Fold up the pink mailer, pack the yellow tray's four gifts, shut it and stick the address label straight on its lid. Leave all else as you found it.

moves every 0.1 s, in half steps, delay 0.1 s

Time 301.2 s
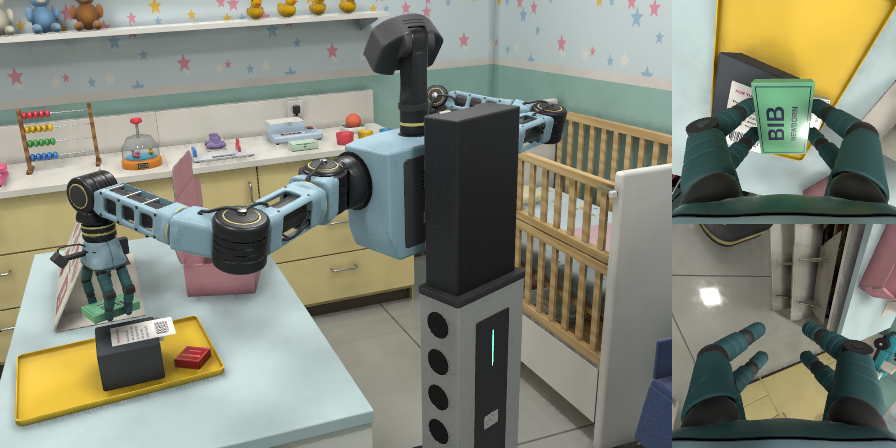C519 R546622718452586484419450471038t519473631i519527631m481527631r481473631e638589690 L396634545498600499429499570052t519533630i519465631m481466631r481534631e463594509

L614506621503458498500e520504490
Re500500500 L614506621503460498500e506508498
L614506621503460498500e491506505
L608504626503458498500e469498516
L597506632504458495500e445494527
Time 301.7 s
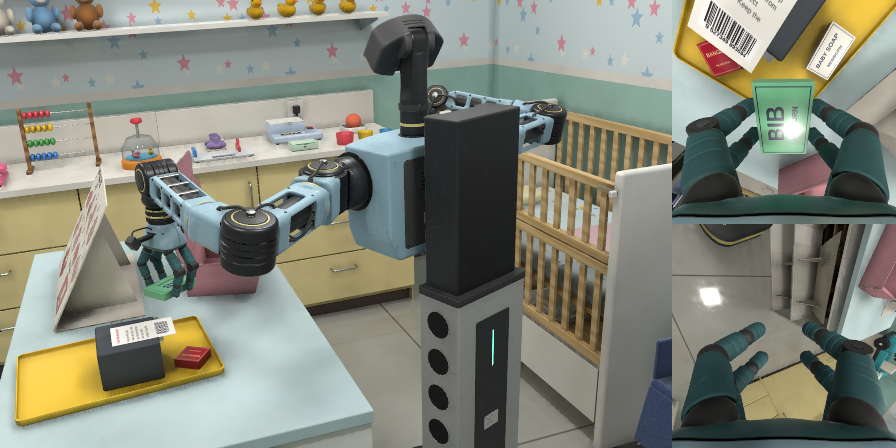C519 R546622718452586484419450471038t519473631i519527631m481527631r481473631e638589690 L416635567498600499413498550052t519533630i519465631m481466631r481534631e465594508

L580504643502458496500e411488551
L564502651502458496500e389486576
L550502656503458498500
L540500659503460498500
L531502661503464498500
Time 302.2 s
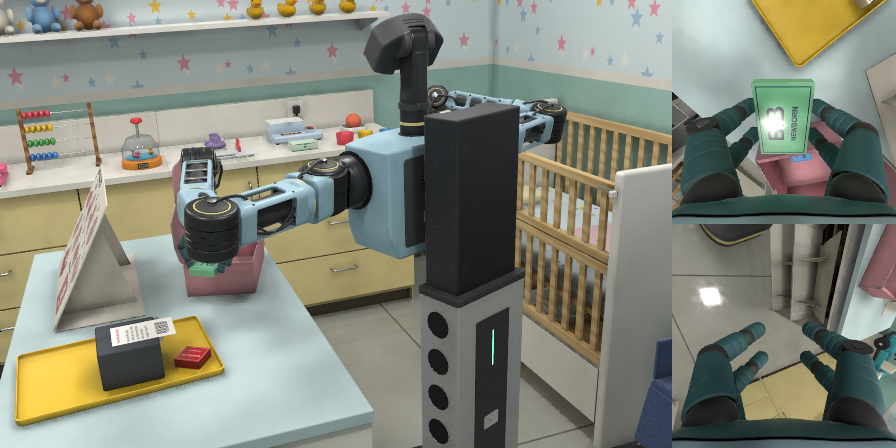C519 R546622719452586484419450471038t519473631i519527631m481527631r481473631e638589690 L430636595499600499403499523052t519533630i519465631m481466631r481534631e448592519

L521504664503470498500
L508506663503476498500
L496508665503482500500e436484659
L488510664503486500500e453486658
L484510659503488500500e470484657
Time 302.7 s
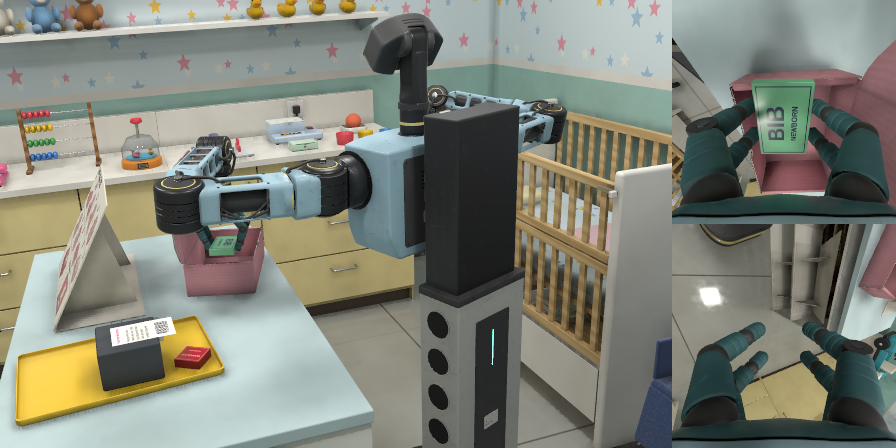C519 R546622719452586484419450471038t519473631i519527631m481527631r481473631e638589690 L432637627500600499400500505052t519533630i519465631m481466631r481534631e429589549

L485508641503490500500
L488506618504492502500
L493504576
L498502540
hold
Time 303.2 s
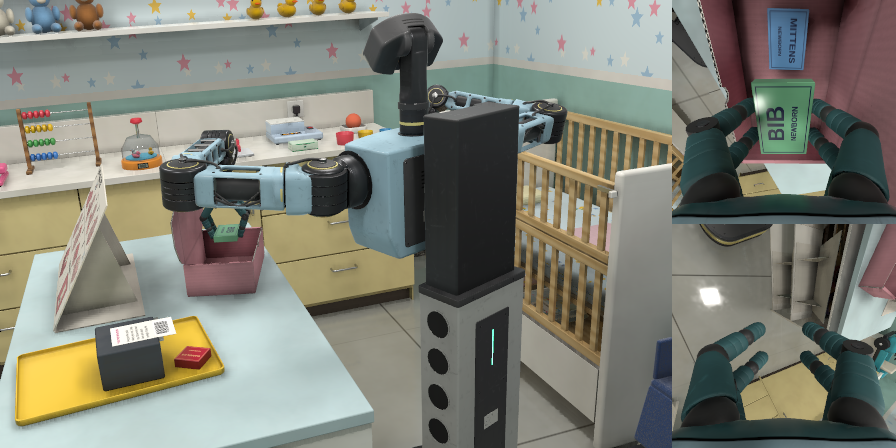C519 R546623719452586484419450471038t519473631i519527631m481527631r481473631e638589690 L430638652500600499400500499052t519533630i519465631m481466631r481534631e425587575

hold
L500500500
hold
L498512501
L497532502
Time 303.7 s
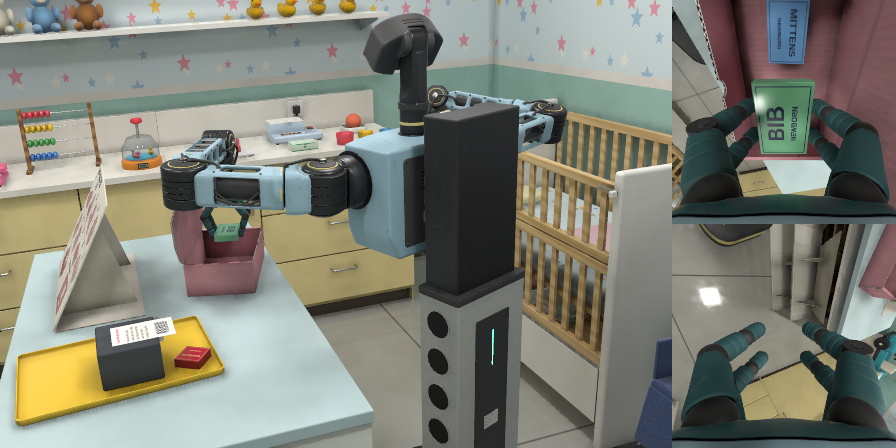C519 R546622719452586484419449471038t519473631i519527631m481527631r481473631e638589690 L430638653500600500400500499052t519533630i519465631m481466631r481534631e426587576

L495558504
L494580505
L495592504
L497594502
L500578500
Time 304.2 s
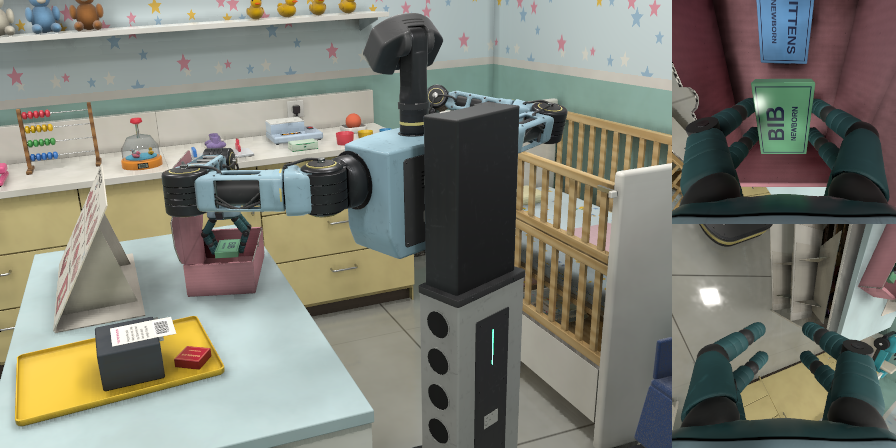C519 R546623719452586484419449471038t519473631i519527631m481527631r481473631e638589690 L428654654500600500400500499052t519533630i519465631m481466631r481534631e426593578

L502558499
L500534497
hold
hold
hold
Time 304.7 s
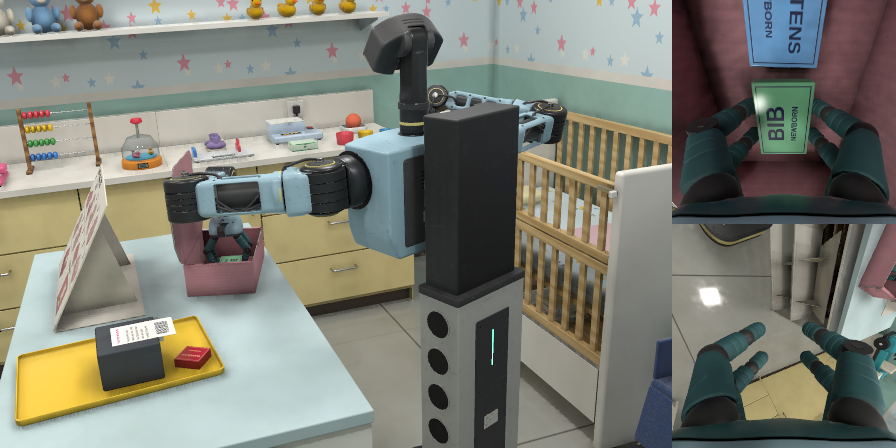C519 R546622719452586484419449471038t519473631i519527631m481527631r481473631e638589690 L428661654500600500400500499052t519533630i519465631m481466631r481534631e426595578

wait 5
L500500497t500494500i500510499m500510499r500490499
Lt500500501i500500501m500499500r500499500
Lt500502500i500498500m500498500r500502500
Lt500504500i500496500m500496500r500504500
Lm500497500r500504500
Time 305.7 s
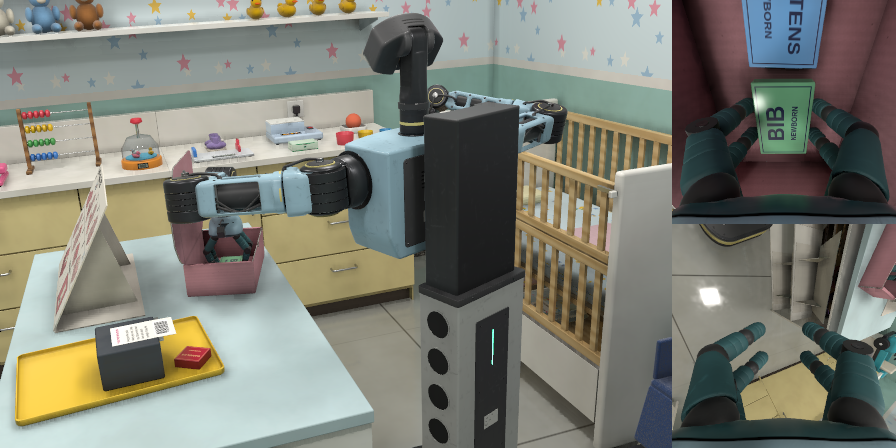C519 R546622719452586484419449471038t519473631i519527631m481527631r481473631e638589690 L428661654500600500400500499057t519535631i519463631m481463631r481536631e426596578

hold
L499498498t500502500
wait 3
L500484497
L500456497
L500422497
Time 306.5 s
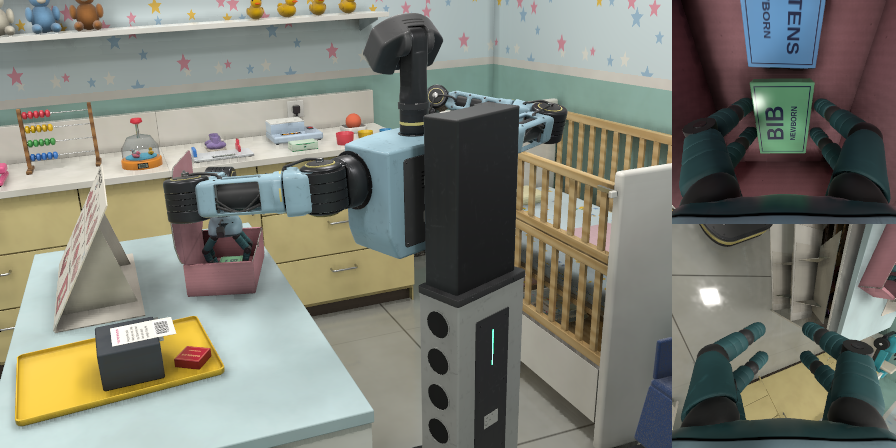C519 R546623719452586484419449471038t519473631i519527631m481527631r481473631e638589690 L428661654500600500400500499062t519539631i519461631m481461631r481539631e426595578

L503394498
L506390478
L510402441499498498500
L517428401497496500500e501474410
L519456368497494500500e508486380
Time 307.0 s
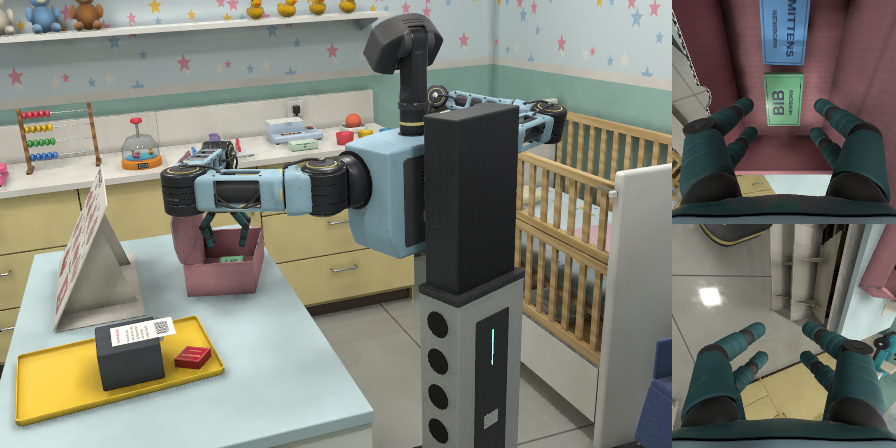C519 R547623719452586484419449471038t519473631i519527631m481527631r481473631e638589690 L429641650499600501400499498062t519539631i519461631m481461631r481539631e425589571

L523476350499492498500e520496363
L524488345499492498500
L521492342499490498500
L513494341497488500500
L503496341496484498500
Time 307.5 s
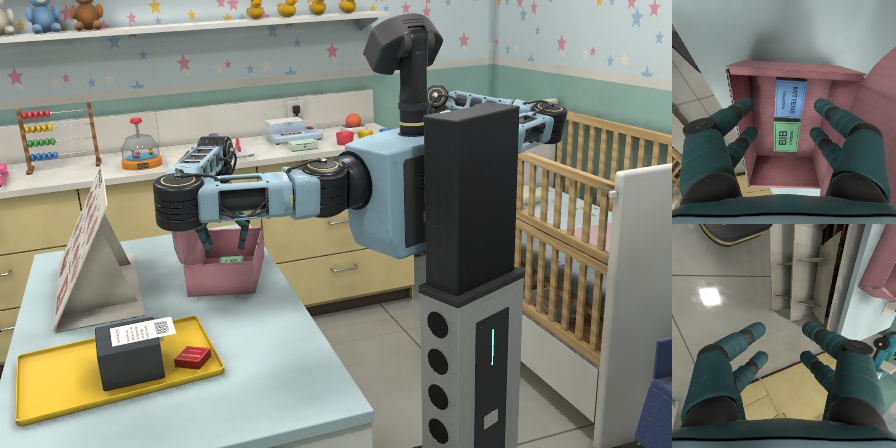C519 R546622718452586484419449471038t519473631i519527631m481527631r481473631e638589690 L432637624499600501400499493062t519539631i519461631m481461631r481539631e429589547

L490498341496480498500
L481500342498476497500
L471500342499472498500e618524391
L455502350499472498500e611522411
L433504362497470500500e587518440
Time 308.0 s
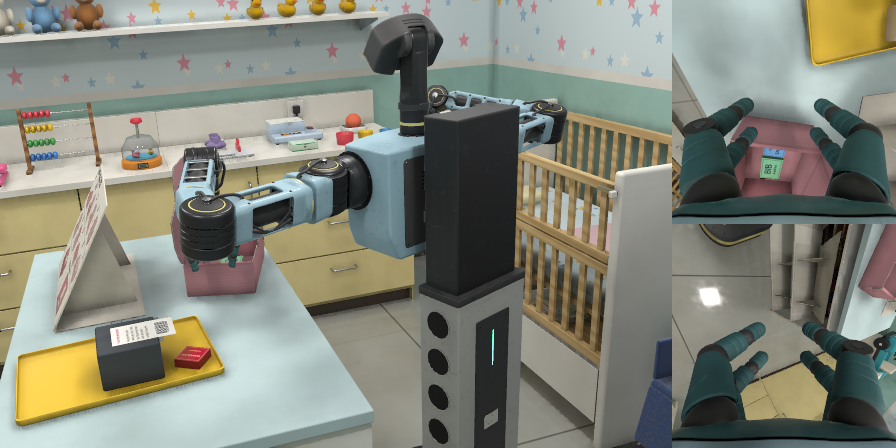C519 R546622718452586484419449471038t519473631i519527631m481527631r481473631e638589690 L430636593499600501402500480062t519539631i519461631m481461631r481539631e448593519

L410508380497470500500e556506464
L386510399497470500500e520500487
L373512414497470500500e491494505
L363512421498470501500e471492518
L369512429497472502500e463492524
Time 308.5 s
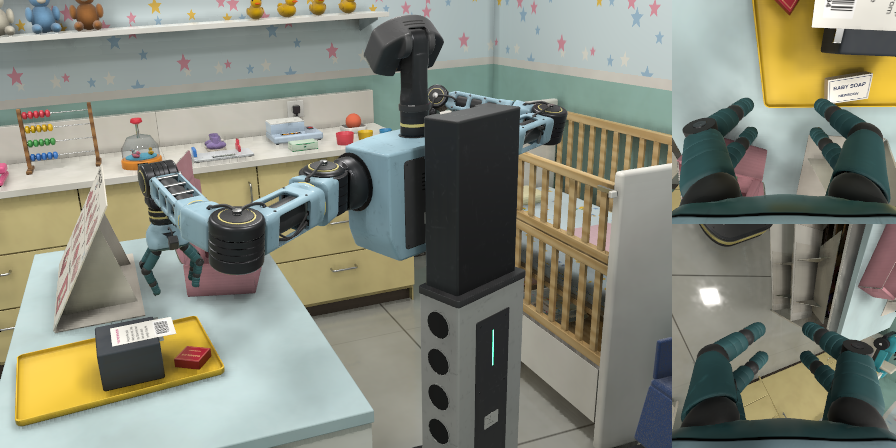C519 R546622718452586484419449471038t519473631i519527631m481527631r481473631e638590690 L412638571501600501408501461062t519539631i519461631m481461631r481539631e459594512

L385512440497476502500e462496527
L414508455498484504500
L451504472498490504500
hold
hold
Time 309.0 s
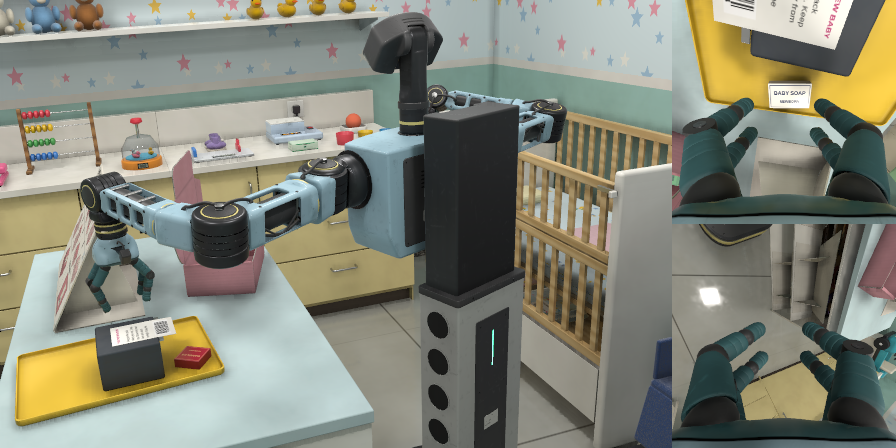C519 R546622718452586484419450471038t519473631i519527631m481527631r481473631e638588690 L390640560501600500415501447062t519539631i519461631m481461631r481539631e452593516

hold
hold
L495518496t500506500i500494500m500494500r500506500
L491540495t500510500i500491500m500490500r500510500
L491568495
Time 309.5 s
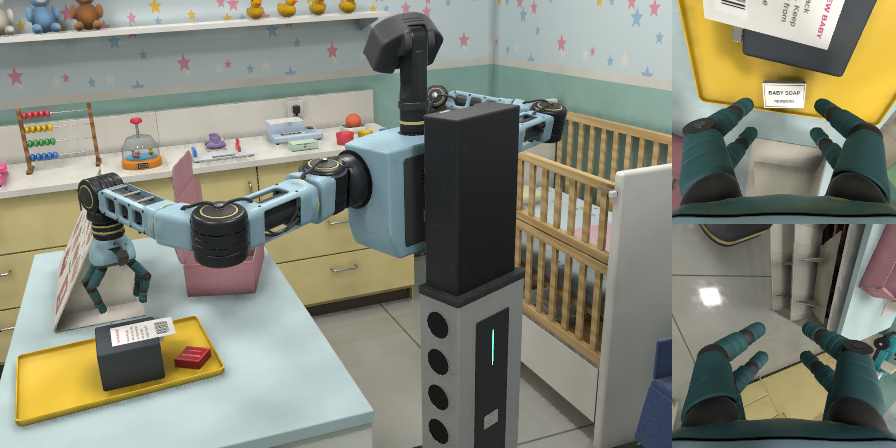C519 R546622718452586484419450471038t519473631i519527631m481527631r481473631e638588690 L389640560499600500415500447065t519540631i519460631m481460631r481540631e452593516

L496584495m500495500
L500584497
L502572499
L502554499
L502538499
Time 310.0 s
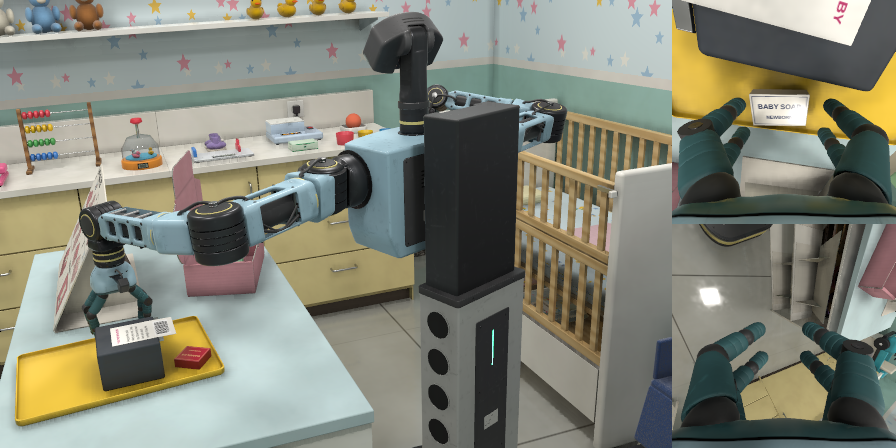C519 R546622718452586484419450471038t519473631i519527631m481527631r481473631e638588690 L388655559500600500415500447081t519549631i519452631m481452631r481549631e451593517

L502522499
hold
hold
hold
hold
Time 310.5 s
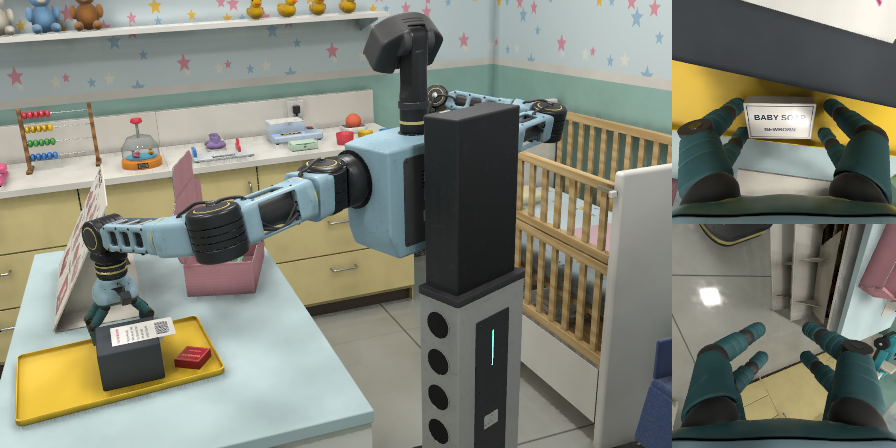C519 R546622718452586484419450471038t519473631i519527631m481527631r481473631e638588690 L388660559499600500415499447081t519549631i519452631m481452631r481549631e451593517

hold
L504502499t500495500i500504500m500505500r500495500
L506504498
Lt500495500i500504500r500495500
Lt500495500i500504500m500505500r500495500
Lt500495500i500504500m500505500r500495500
Lt500499500i500504500m500500499r500495500
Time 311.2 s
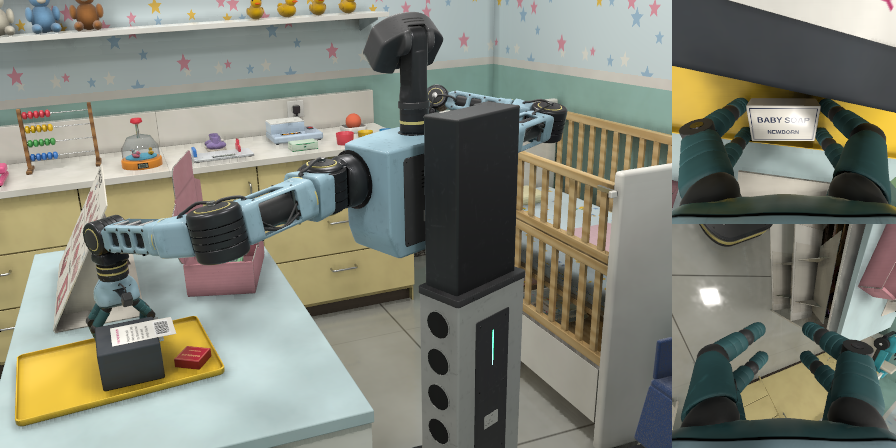C519 R546622718452586484419450471038t519473631i519527631m481527631r481473631e638588690 L388661559499600500415499447070t519542631i519456631m481456631r481543631e451593517

Lt500497500i500504500m500504500
L503494498t500492500i500512500m500513500r500488500
L503478498t500486499i500520498m500522498r500481498e503506498
L503454498t500486499i500522498m500523498r500479498e505506496
L502416499e506506495
L507384502500502500500
L534380514500506500500
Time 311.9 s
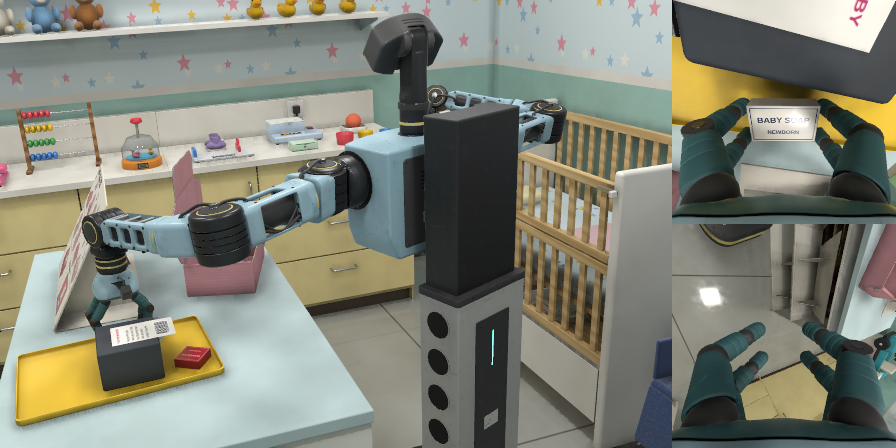C519 R546622718452586484419450471038t519473631i519527631m481527631r481473631e638589690 L388655559499600500415499447067t519541631i519458631m481458631r481541631e452594516

L565394531500512500500
L601430548499520498500
L626462562499526498500e536508477
L642484569499528498500e536508477
L646492577500530497500e526510485
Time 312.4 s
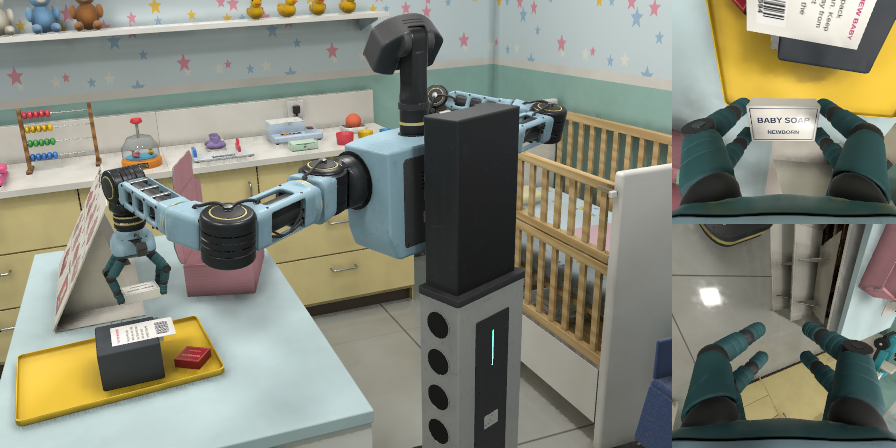C519 R546622718452586484419450471038t519473631i519527631m481527631r481473631e638589690 L404637566498600500410498456067t519541631i519458631m481458631r481541631e458594512

L635496590500530497500e500504500
L617498609502532496500e463498524
L591500630502532496500
L566500647502532496500
L546500657500530497500
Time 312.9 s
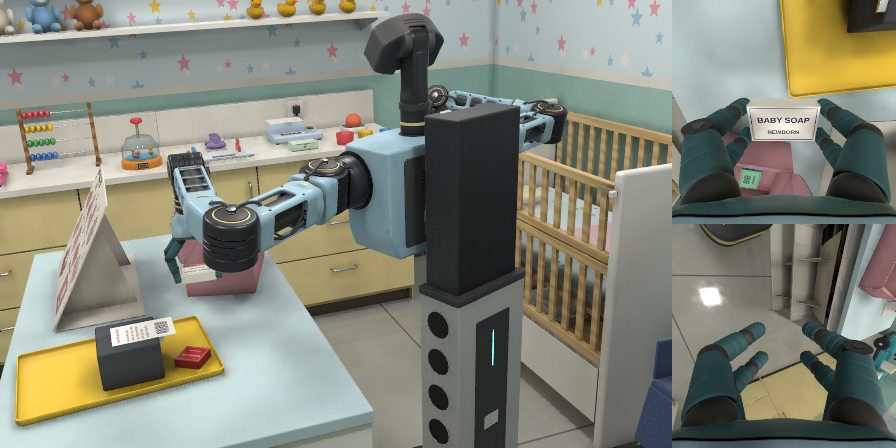C519 R547622718452586484419450471038t519473631i519527631m481527631r481473631e638589690 L427636587498600500403498476067t519541631i519458631m481458631r481541631e450593518

L534502661500528497500
L517506662500526497500
L503510660502524499500
L491514641502518499500e436486636
L485514618503514500500e456490610
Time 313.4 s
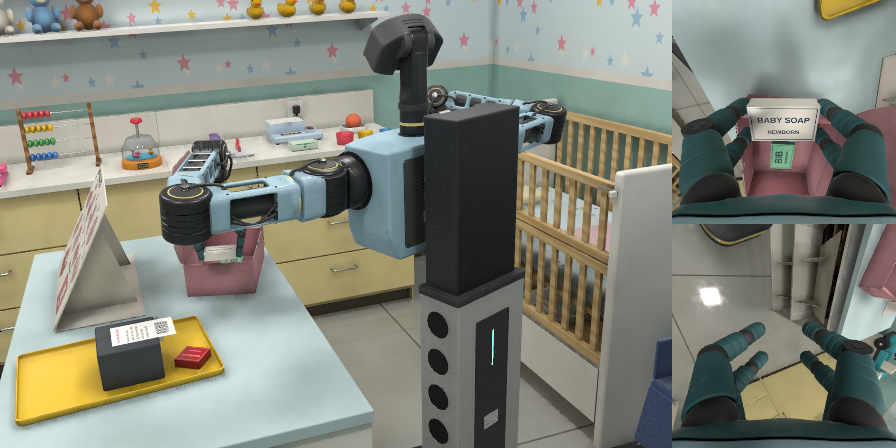C519 R546622719452586484419450471038t519473631i519527631m481527631r481473631e638589690 L432637618500600498400499494067t519541631i519458631m481458631r481541631e430590545

L488508575e477492571
L492504539e490494536
hold
L500500503503502500500
hold
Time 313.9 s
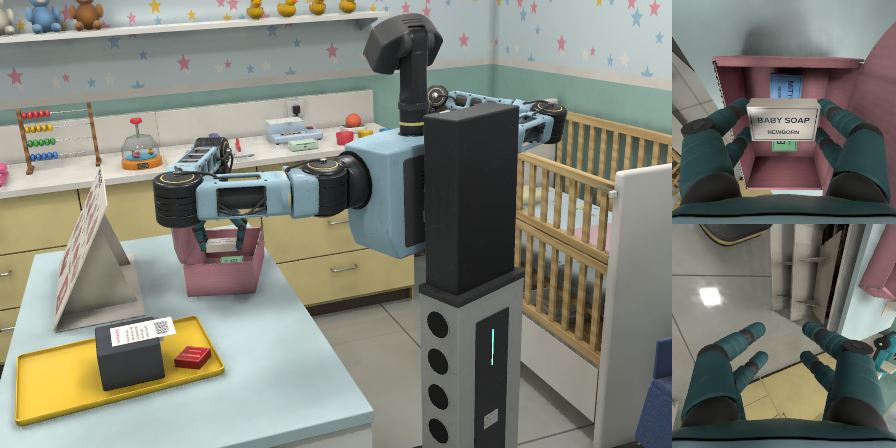C519 R546623719452586484419450471038t519473631i519527631m481527631r481473631e638589690 L430638630500600499400500498067t519541631i519458631m481458631r481541631e427588554

hold
hold
L496524498
L493550498
L493580498
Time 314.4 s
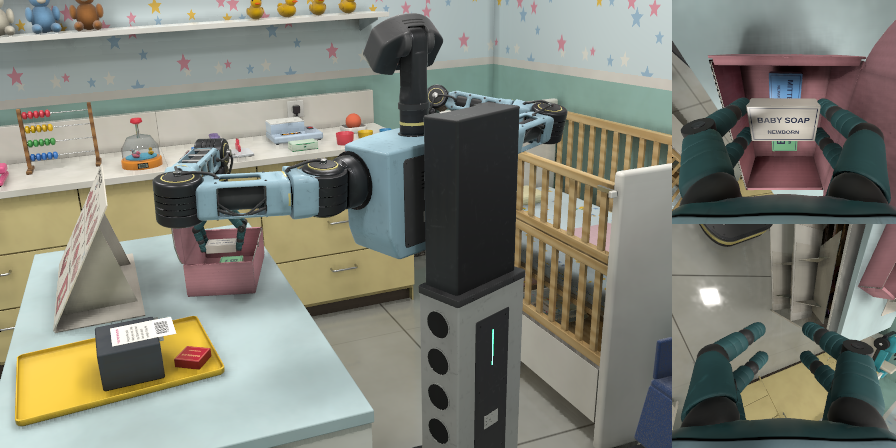C519 R547622719452586484419449471038t519473631i519527631m481527631r481473631e638589690 L429641631500600500400500499067t519541631i519458631m481458631r481541631e427589554

L496592498
L499578498
L500554497
L502528496
hold
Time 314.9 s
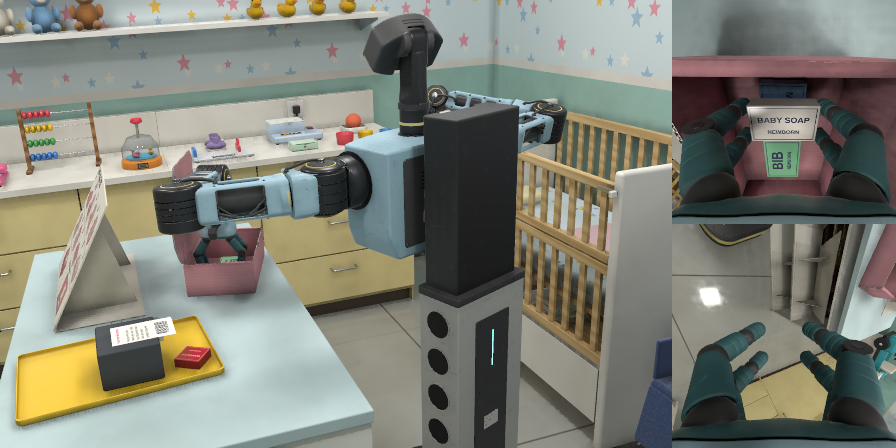C519 R546622719452586484419449471038t519473631i519527631m481527631r481473631e638589690 L428655631500600500400500499067t519541631i519458631m481458631r481541631e427593555

hold
L502500499
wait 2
Lt500493500i500511500m500511500r500489500
Lt500501500i500501500m500501500r500501500
Lt500502500i500498500m500498500r500502500
Lt500504500i500496500m500496500r500504500
Lt500503500i500496500m500496500r500503500
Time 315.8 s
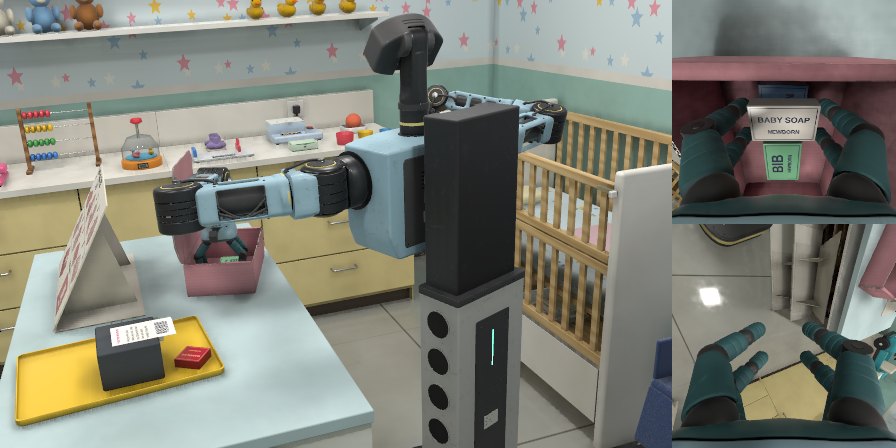C519 R546622719452586484419449471038t519473631i519527631m481527631r481473631e638589690 L428656631500600500400500499071t519543631i519456631m481456631r481543631e427593555

Lr500503500
Lt500502500i500499500m500499500
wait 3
L502486499
L502460499
L502430499
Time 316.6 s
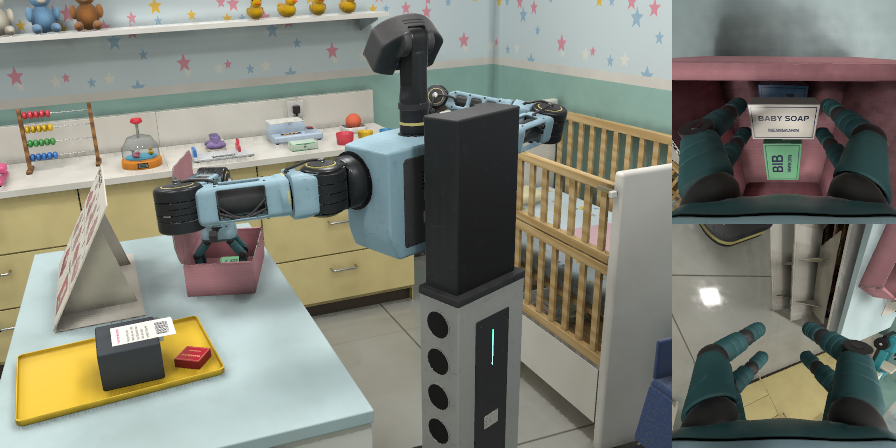C519 R546622719452586484419449471038t519473631i519527631m481527631r481473631e638589690 L428655631500600500400500499077t519546631i519453631m481453631r481546631e427592554

L504404499
L509398498
L512404499
L509428498
L506458498
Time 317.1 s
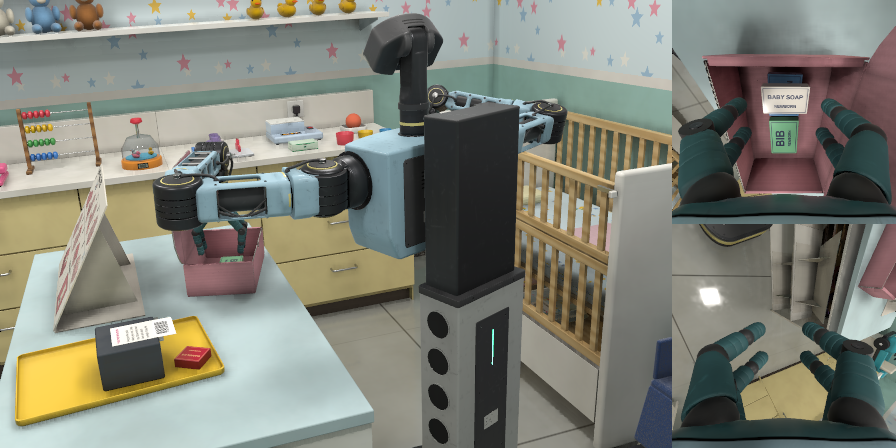C519 R546622719452586484419449471038t519473631i519527631m481527631r481473631e638589690 L429639631499600500400499499077t519547631i519453631m481453631r481546631e427589554

hold
L502494499
hold
hold
hold
B500498505
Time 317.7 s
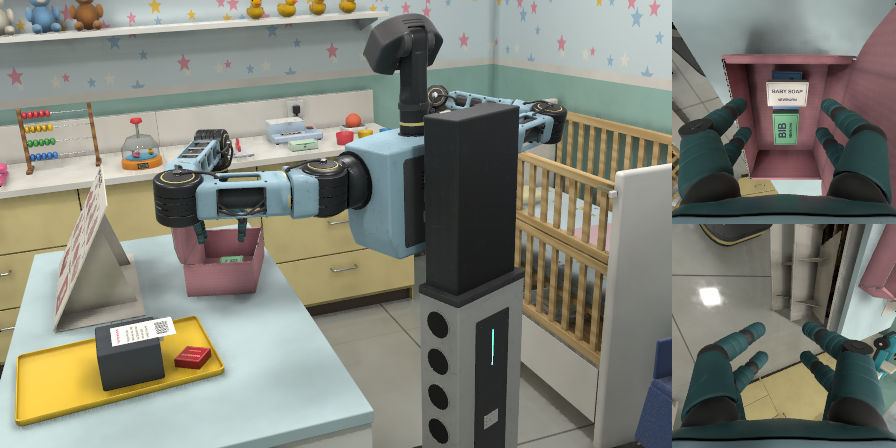C519 R546622719452586484419449471038t519473631i519527631m481527631r481473631e638589690 L430634631500600500400500499077t519547631i519453631m481453631r481546631e427588555

B501493515
B503488526
B504483536
B505479546
B507475556
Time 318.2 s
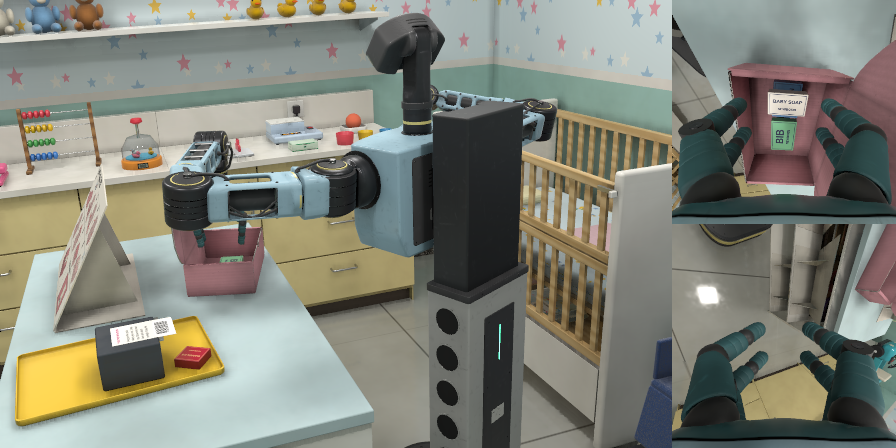C519 R538622723454586479422450463038t519473631i519527631m481527631r481473631e632589704 L431634624500600500401500489077t519547631i519453631m481453631r481546631e436588548

B508471564
B508468570
B509466575
B510464579
B511463582
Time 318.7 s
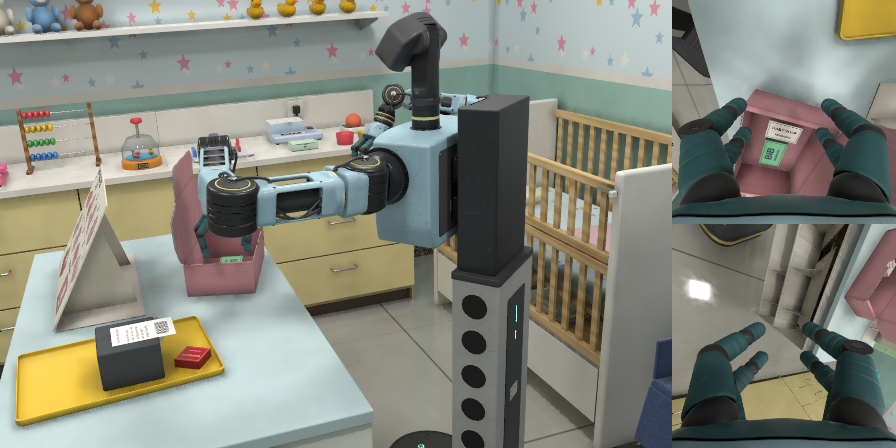C519 R515622730461586468434449444038t519473631i519527631m481527631r481473631e610589735 L437634607500600500407500464077t519547631i519453631m481453631r481546631e461588535

B511463583
B510463583
B510464581
B510465577
B509467572
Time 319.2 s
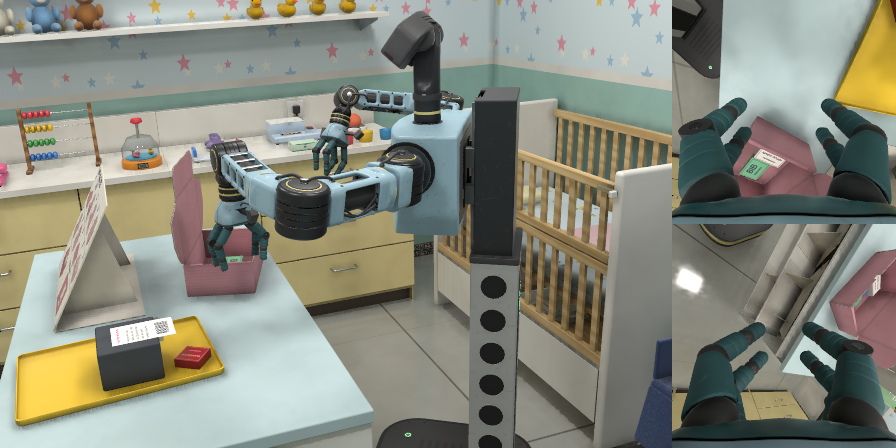C519 R490622731471586459451449429038t519473631i519527631m481527631r481473631e584589759 L447634591500600500420500440077t519547631i519453631m481453631r481546631e486588529

B508470566
B507474558
B505478549
B504482540
B503487530
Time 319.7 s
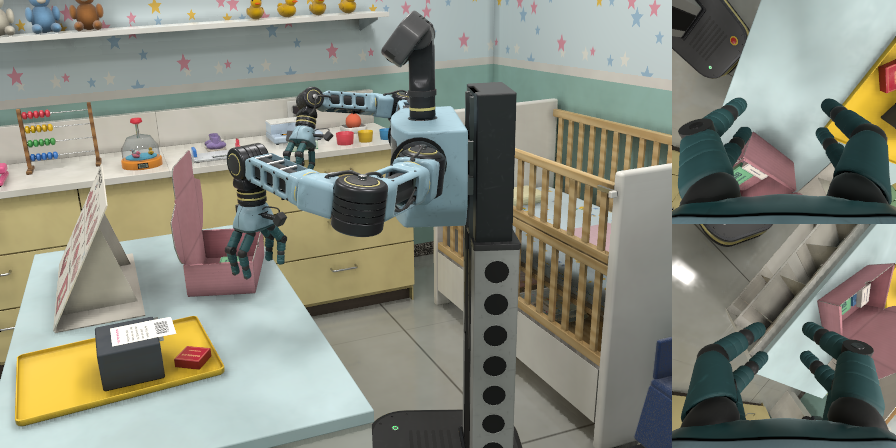C519 R468623727481586453468449420038t519473631i519527631m481527631r481473631e550589777 L459634581500600500435500424077t519547631i519453631m481453631r481546631e514588529

B502492519
B501496508
hold
hold
hold
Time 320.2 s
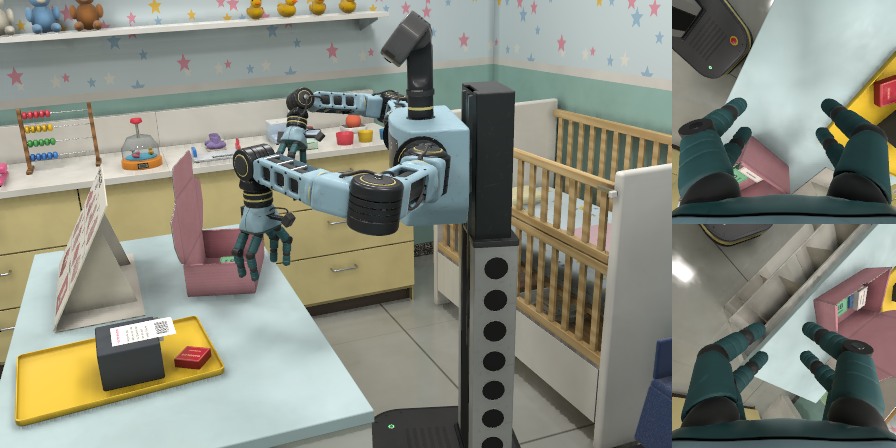C519 R465622725483586453471449419038t519473631i519527631m481527631r481473631e545589778 L460634580500600500438500422077t519547631i519453631m481453631r481546631e518588530

L492502486497520502500t500489500i500511500m500511500r500489500
L481504469495544504500
L470506452491568505500t500499500i500501500m500501500r500499500
L462508441489582506500t500495499i500507499m500508499r500493499
L458508436488590507500t500497500i500504500m500504500r500497500
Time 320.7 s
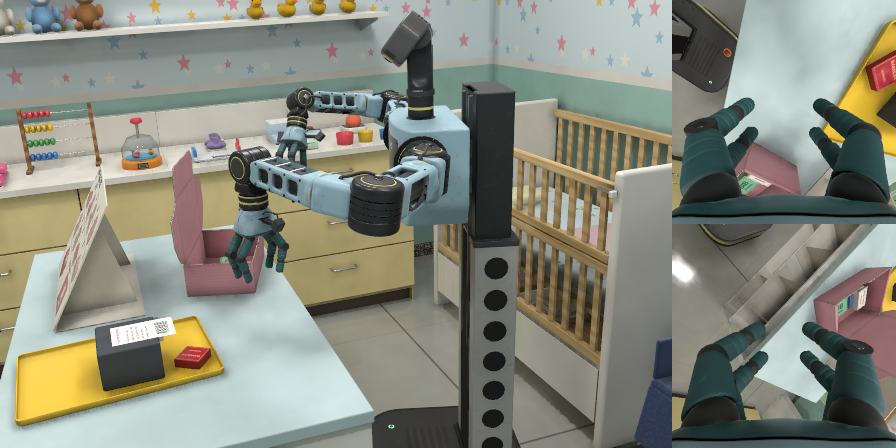C519 R465622725483586453471449419038t519473631i519527631m481527631r481473631e545589778 L457634575498600497421497439063t519539631i519460632m481461631r481539632e518588529

L457508435486594508500t500495499i500507499m500507499r500493499
L457508432486596508500t500499500i500501500m500501500r500499500
L457508432485596507500
L457508432484596505500
L457508432481596505500m500499500
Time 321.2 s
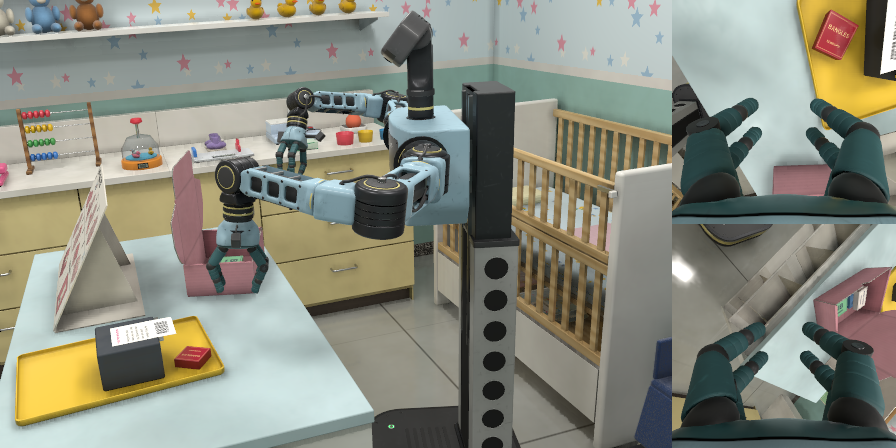C519 R465622725483586453471449419038t519473631i519527631m481527631r481473631e545589778 L448636562490599493400490499053t519535631i519465631m481466631r481534631e520589529

L457508432478596504500
L457508432477596503500e503498500
L457508432477596503500e500496500
L457508435477594503500
L462508441478584504500
